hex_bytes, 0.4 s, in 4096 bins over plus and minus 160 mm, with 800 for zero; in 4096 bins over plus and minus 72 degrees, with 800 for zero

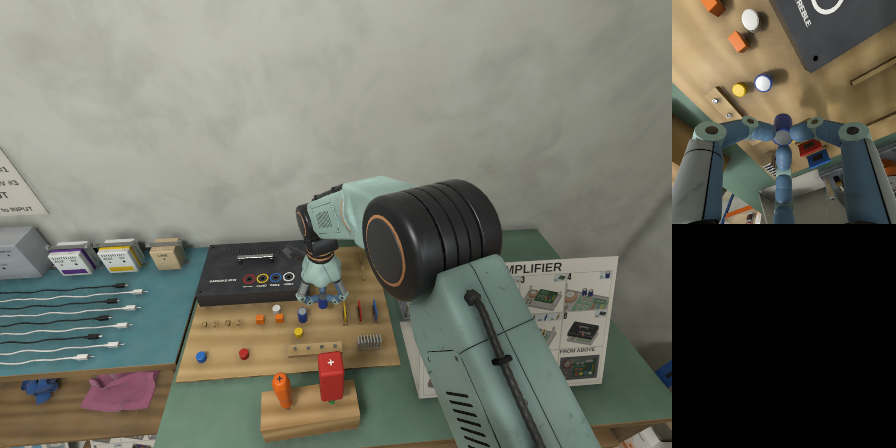R -32 664 489, 1 100 -1, 85 0 53, 19, tips 0 -18 132, 14 8 133, -15 9 133. Base. Camera 762, 0 66 75, 100 0 0

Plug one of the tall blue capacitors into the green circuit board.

800800800800800800F888008008008008008008008008008077C2800
